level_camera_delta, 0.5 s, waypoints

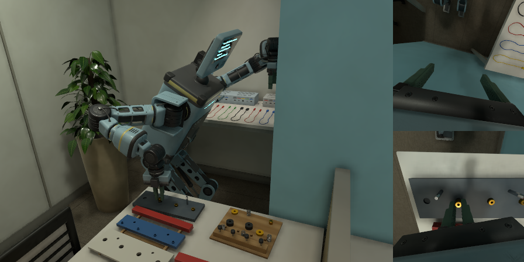R -196 756 1093, 1 100 0, 98 -1 -19, 14. L 393 401 1587, 0 100 0, 41 0 91, 110. Base. Camera 1547, -2 38 92, 100 5 0

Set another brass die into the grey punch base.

R500513499500500500493 B500500500
